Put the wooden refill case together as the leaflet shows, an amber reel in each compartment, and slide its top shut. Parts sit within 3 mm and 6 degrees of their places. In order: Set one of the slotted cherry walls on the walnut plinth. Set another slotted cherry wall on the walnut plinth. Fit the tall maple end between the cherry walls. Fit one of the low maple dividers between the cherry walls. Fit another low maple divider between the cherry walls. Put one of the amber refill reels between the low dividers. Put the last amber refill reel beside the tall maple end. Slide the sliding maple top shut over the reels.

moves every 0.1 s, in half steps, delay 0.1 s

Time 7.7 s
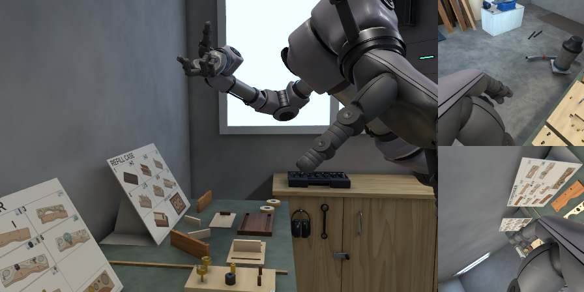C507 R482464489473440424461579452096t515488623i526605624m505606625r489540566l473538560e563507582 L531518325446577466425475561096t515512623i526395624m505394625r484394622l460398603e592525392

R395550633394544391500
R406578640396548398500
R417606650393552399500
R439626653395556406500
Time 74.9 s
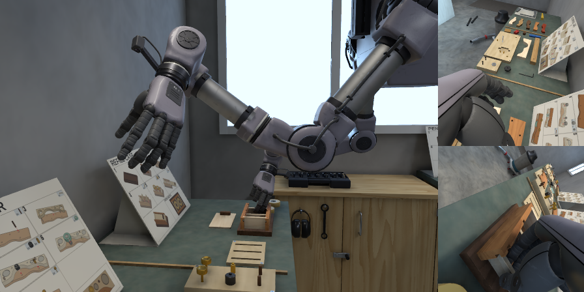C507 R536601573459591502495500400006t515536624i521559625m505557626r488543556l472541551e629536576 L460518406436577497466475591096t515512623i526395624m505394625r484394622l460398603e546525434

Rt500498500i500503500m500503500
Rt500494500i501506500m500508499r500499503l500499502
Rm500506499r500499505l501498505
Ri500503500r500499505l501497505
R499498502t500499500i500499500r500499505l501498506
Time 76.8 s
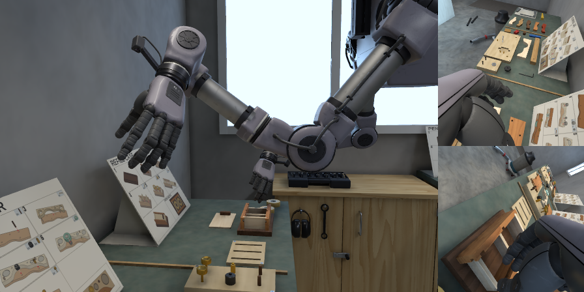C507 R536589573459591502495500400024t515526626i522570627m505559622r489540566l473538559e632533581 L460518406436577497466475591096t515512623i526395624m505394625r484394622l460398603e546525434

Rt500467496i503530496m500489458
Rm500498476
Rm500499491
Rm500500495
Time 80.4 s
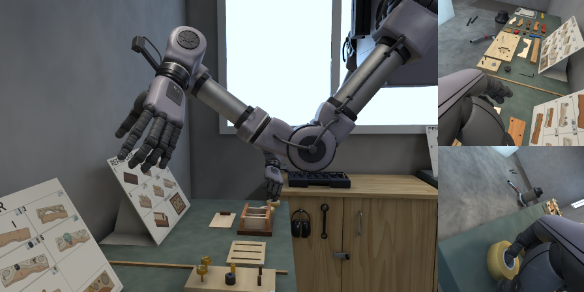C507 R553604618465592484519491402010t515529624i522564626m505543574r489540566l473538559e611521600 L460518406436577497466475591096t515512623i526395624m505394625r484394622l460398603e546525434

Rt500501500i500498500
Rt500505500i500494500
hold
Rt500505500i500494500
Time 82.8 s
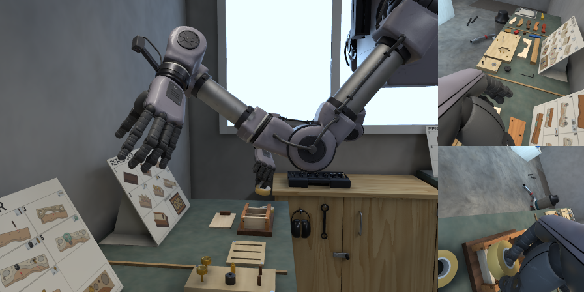C507 R536580577460591492535507407002t514534624i521557625m505545563r488542556l472540551e621533584 L460518406436577497466475591096t515512623i526395624m505394625r484394622l460398603e546525434

R476520444504496501500t504515495r500501500l500501500
R485524466504498501500
R493524481502498501500
R499516496
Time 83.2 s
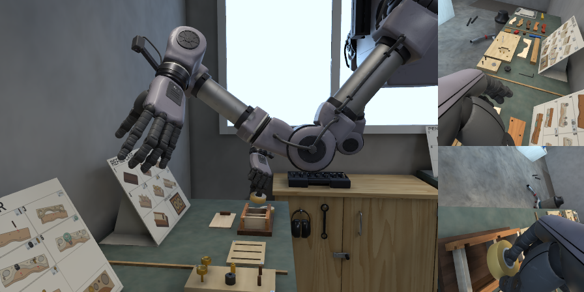C507 R531585567459591493537510408002t514534624i521558625m505545563r488543556l472540551e616538572 L460518406436577497466475591096t515512623i526395624m505394625r484394622l460398603e546525434

hold
R500500500
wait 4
R499502502
R499506504
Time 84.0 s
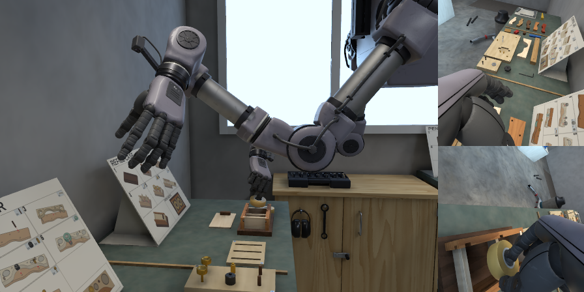C507 R531586566459591493538510408002t514534624i521558625m505545563r488543556l472541551e616539571 L460518406436577497466475591096t515512623i526395624m505394625r484394622l460398603e546525434

R499508504499500497500
R499508504
R499508502499498497500
R500510500
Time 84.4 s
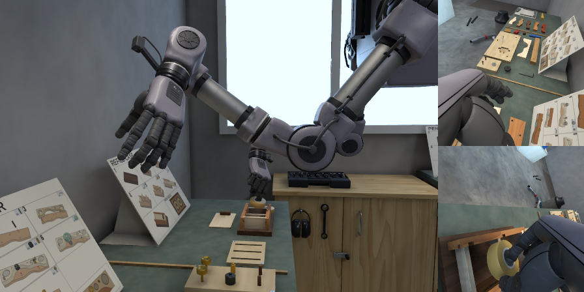C507 R531588567460591492538509408002t514534624i521558625m505545563r488543556l472541551e615539571 L460518406436577497466475591096t515512623i526395624m505394625r484394622l460398603e546525434

R500512500t505514495
R500512500
R500512500
R500512500
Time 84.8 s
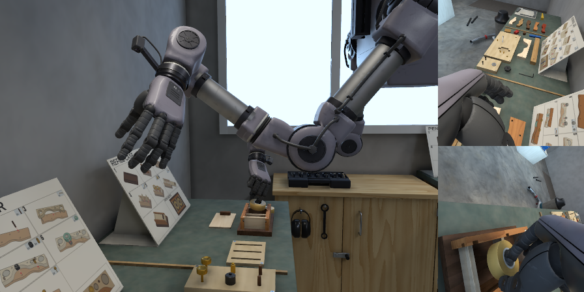C507 R531590567460591492539508408002t515534624i521558625m505545563r488543556l472541551e614539570 L460518406436577497466475591096t515512623i526395624m505394625r484394622l460398603e546525434

R500512500
R500512500
R500512500
R500512500
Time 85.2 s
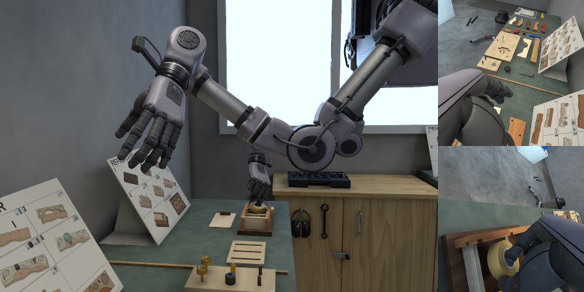C507 R531593567460591492539508408002t516534624i521558625m505545563r488543556l472541551e614539570 L460518406436577497466475591096t515512623i526395624m505394625r484394622l460398603e546525434

R500512500
R500512500
R500512500
R500510500
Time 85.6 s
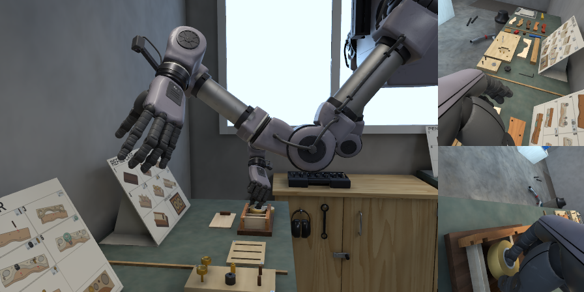C507 R531595567460591492539508408002t516534624i521558625m505545563r488543556l472541551e613539569 L460518406436577497466475591096t515512623i526395624m505394625r484394622l460398603e546525434

R500510500
R500508500
R500506500
R500504500t502515496
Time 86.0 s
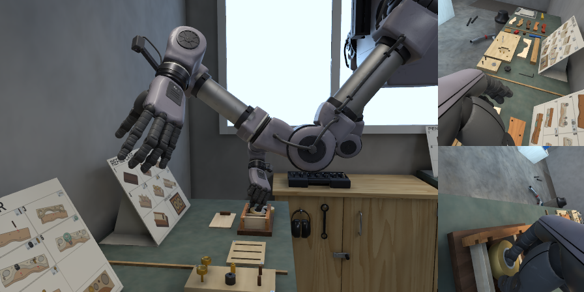C507 R531597567460591492539508408002t516534624i521558625m505545563r488543556l472541551e613540568 L460518406436577497466475591096t515512623i526395624m505394625r484394622l460398603e546525434

R500504500
hold
hold
hold
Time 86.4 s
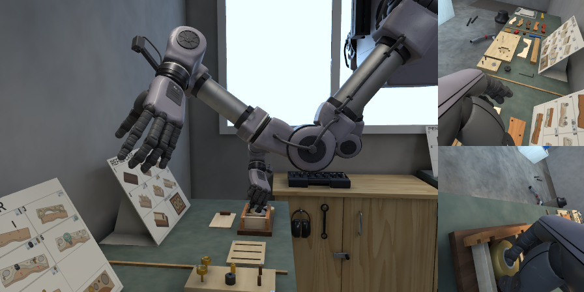C507 R531598567460591492539508408002t515534624i521558625m505545563r488543556l472541551e613540568 L460518406436577497466475591096t515512623i526395624m505394625r484394622l460398603e546525434

Rt500494500i500502500
Rt500495499i500503500
hold
Rt499495499i500502500
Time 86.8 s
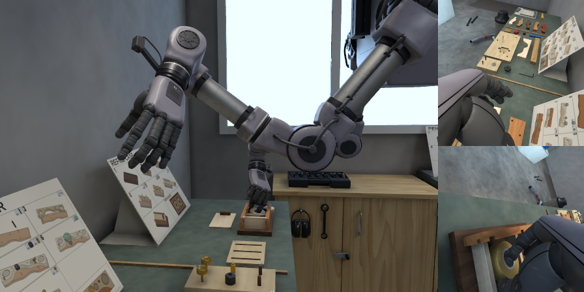C507 R531598567460591492539508408008t515530624i522560625m505545563r488543556l472541551e613540568 L460518406436577497466475591096t515512623i526395624m505394625r484394622l460398603e546525434

Rt500498500i500499500
Rt500500501i500499500
hold
hold
hold
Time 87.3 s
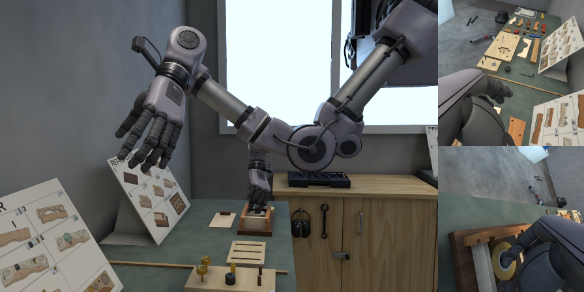C507 R531598567460591492539508408009t514528624i522560625m505545563r488543556l472541551e613540568 L460518406436577497466475591096t515512623i526395624m505394625r484394622l460398603e546525434

hold
R500482500
R501464503
R505448512498504499500
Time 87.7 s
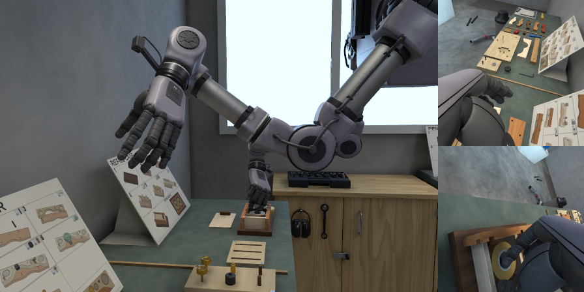C507 R531596567460591492538508408008t514529624i522560625m505545563r488543556l472541551e614539569 L460518406436577497466475591096t515512623i526395624m505394625r484394622l460398603e546525434

R511444524495508496500
R524456551492514493500
R536474578488518492500
R543492591485520493500
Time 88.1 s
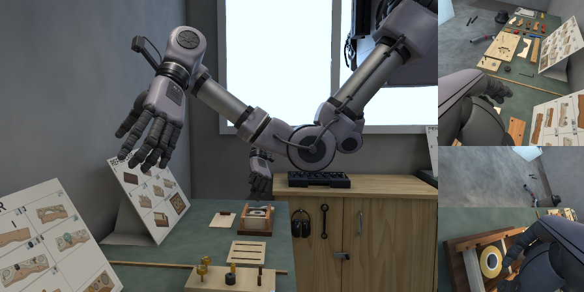C507 R534586574463592491532504405008t514529624i522560625m505545563r488543556l472541551e620533584 L460518406436577497466475591096t515512623i526395624m505394625r484394622l460398603e546525434

R541504588485522493500
R535514576487520494500
R526522558489514496500
R518528537492510498500
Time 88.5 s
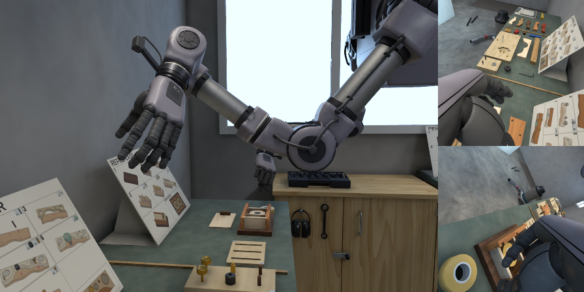C507 R542587591466593488518494402008t514529624i522560625m505545563r488543556l472541551e625523598 L460518406436577497466475591096t515512623i526395624m505394625r484394622l460398603e546525434

R509526518496506499500
R503518505
hold
R500502500500500500500
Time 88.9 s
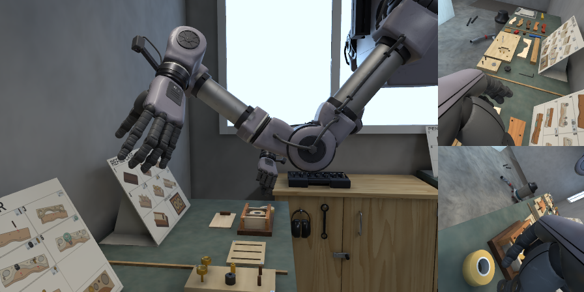C507 R544592595466593486514490402008t514529624i522560625m505545563r488543556l472541551e625523598 L460518406436577497466475591096t515512623i526395624m505394625r484394622l460398603e546525434

hold
R500502500t501500500i501504500m500499508r500498507l501498506
R500514500
R502528501i500504500l500499506
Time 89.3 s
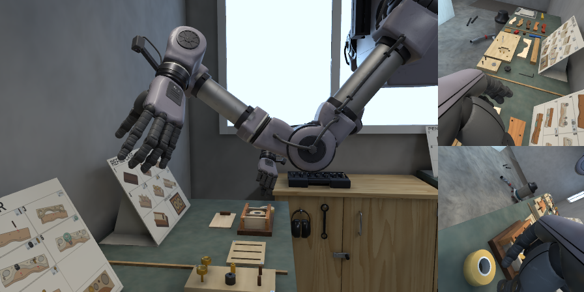C507 R544592595466593486514490402009t515529624i522561625m505544566r488542559l473539554e624523597 L460518406436577497466475591096t515512623i526395624m505394625r484394622l460398603e546525434

R503540499500502500500m500500506r500499505l500499504
R500540500
R500536500
R500526500
